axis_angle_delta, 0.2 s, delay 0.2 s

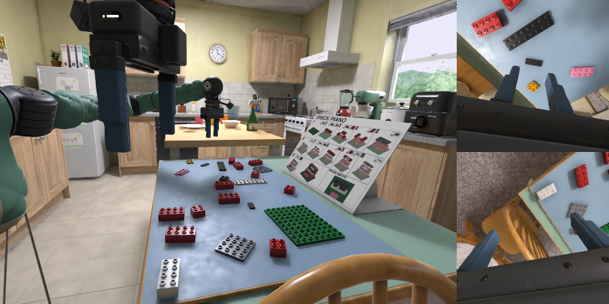R 633 -101 271, 0 0 -100, 0 100 0, 110. L 572 624 160, 0 0 -100, -48 -88 0, 41. Camera 761 -354 309, -11 97 -22, 99 12 3

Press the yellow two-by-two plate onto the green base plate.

right rotation: 0.42 -0.89 0.18 0.1
left position: -7.3 1.9 -6.0; rotation: 0.00 0.00 -1.00 17.5
